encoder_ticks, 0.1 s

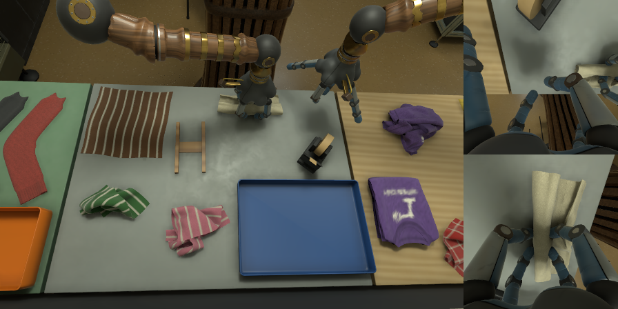R joints 30 60 -123 116 48 -78 -36, 392 2 19, 0 0 -100, -72 70 0, 44, tips 0 -31 179, 33 0 179, 0 32 179, -32 -1 179. L joints 52 90 -137 136 52 -59 -130, 384 234 110, 0 0 -100, 71 -71 0, 26, tips 0 23 179, 146 0 157, 0 -23 179, -146 0 158. Torso joints 479. Base. Camera 890 -125 800, -37 7 -93, 1 100 7
2388,2729,652,3368,2590,1155,1637,44,0,-31,179,33,0,179,0,32,179,-32,-1,179,2636,3075,484,3598,2639,1371,573,26,0,23,179,146,0,157,0,-23,179,-146,0,158,479,0,0,2048

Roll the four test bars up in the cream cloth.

2388,2729,651,3368,2588,1156,1638,25,0,-25,179,27,0,179,0,26,179,-26,0,179,2636,3075,484,3598,2639,1371,573,26,0,23,179,146,0,157,0,-23,179,-146,0,158,479,0,0,2048
